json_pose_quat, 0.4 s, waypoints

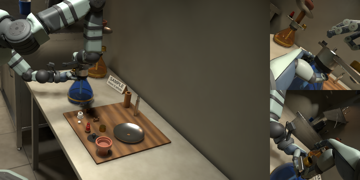R 435 -217 198, 33 26 -91, 69 60 42, 81, tips 9 -8 103, 20 86 105, 5 86 105, -9 34 56. L 474 -236 125, -3 -100 1, -100 3 -1, 46, tips 16 -4 104, 18 -61 105, 4 -64 105, -10 -72 102. Base. Camera -751 -937 834, 84 28 -46, 39 -91 15
{"right": {"position": [0.435, -0.217, 0.198], "rotation": [0.097, 0.408, 0.888, 0.189], "gripper": 0.081, "thumb": [0.009, -0.008, 0.103], "index": [0.020, 0.086, 0.105], "middle": [0.005, 0.086, 0.105], "ring": [-0.009, 0.034, 0.056]}, "left": {"position": [0.474, -0.236, 0.125], "rotation": [0.508, 0.488, -0.507, 0.496], "gripper": 0.046, "thumb": [0.016, -0.004, 0.104], "index": [0.018, -0.061, 0.105], "middle": [0.004, -0.064, 0.105], "ring": [-0.010, -0.072, 0.102]}, "base": [0.000, 0.000, 0.000]}

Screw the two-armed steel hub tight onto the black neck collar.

{"right": {"position": [0.427, -0.225, 0.219], "rotation": [0.091, 0.405, 0.889, 0.192], "gripper": 0.076, "thumb": [0.025, -0.003, 0.104], "ring": [-0.009, 0.034, 0.055]}, "left": {"position": [0.476, -0.236, 0.121], "rotation": [0.501, 0.498, -0.505, 0.496], "gripper": 0.034, "thumb": [0.016, -0.003, 0.104], "index": [0.018, -0.062, 0.105], "middle": [0.004, -0.065, 0.105], "ring": [-0.010, -0.073, 0.102]}}
